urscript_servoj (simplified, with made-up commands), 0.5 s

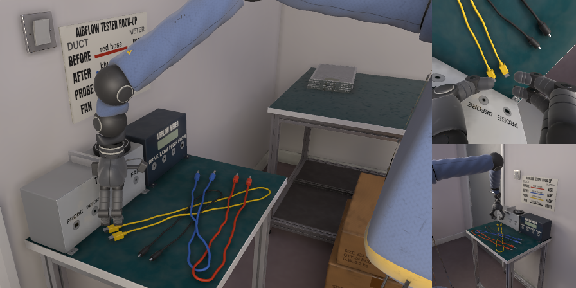R joints 100 -5 -126 80 -52 15 41, 779 202 72, 1 5 -100, -73 69 3, 34, tips 0 -29 158, 15 27 160, -15 27 160. Torso joints 762. Camera 17 696 685, 59 -69 -42, -76 -65 1
servoj([1.7424, -0.0866, -2.2010, 1.3966, -0.9046, 0.2587, 0.7161])
rq_move(198)
set_thumb([0.000, -0.029, 0.158])
set_index([0.015, 0.027, 0.160])
set_middle([-0.015, 0.027, 0.160])
set_torso([0.762])

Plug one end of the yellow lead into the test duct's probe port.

servoj([1.6997, -0.0785, -2.2151, 1.4027, -0.8885, 0.2145, 0.7127])
